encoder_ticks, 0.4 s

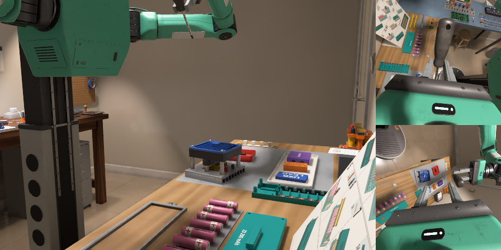R joints 78 59 -37 123 -54 86 73, 412 -180 563, -1 71 -71, 0 71 71, 50. L joints 90 39 -66 121 108 -65 -6, 447 -4 502, -1 -71 -70, -100 0 1, 26. Torso joints 790. Base. Camera 877 -852 309, -43 89 -15, 90 44 -1
2930,2719,1625,3451,1432,3022,2875,50,3075,2492,1292,3428,3275,1313,1985,26,790,0,0,2048

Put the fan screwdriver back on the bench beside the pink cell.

2932,2716,1624,3453,1431,3021,2879,50,3075,2493,1292,3429,3275,1313,1985,0,790,0,0,2048
